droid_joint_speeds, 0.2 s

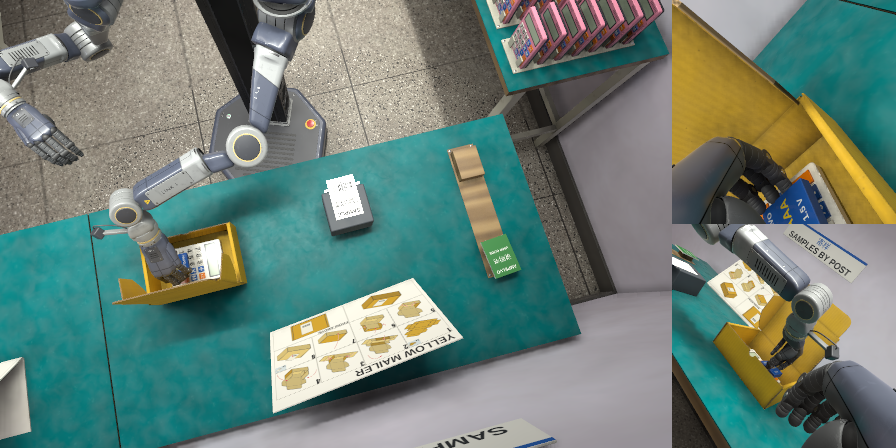R joints 99 38 -55 103 98 -97 -58, 369 -331 947, 26 34 -90, 56 71 43, 45, tips 15 17 125, 21 77 125, 4 77 125, -12 78 122, -27 80 110. L joints -18 70 -67 37 23 -83 73, 627 -60 840, -5 12 -99, -94 -34 0, 45, tips 15 -16 124, 21 -76 125, 4 -76 125, -12 -72 122, -27 -72 109. Torso joints 540. Base. Camera 687 384 1937, -19 -3 -98, -11 99 0

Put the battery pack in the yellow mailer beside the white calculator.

[0.00, 0.00, 0.00, 0.00, 0.00, 0.00, 0.00, 0.53, 0.000, 0.000, 0.000, 0.000, 0.000, 0.000, 0.000, 0.000, 0.000, 0.000, 0.000, 0.000, 0.000, 0.000, 0.000, -0.04, -0.09, -0.01, -0.11, -0.05, 0.13, 0.04, 0.68, 0.000, 0.000, 0.000, 0.000, 0.000, 0.000, 0.000, 0.000, 0.000, 0.000, 0.000, 0.000, 0.000, 0.000, 0.000, 0.000, 0.000, 0.000, 0.00]
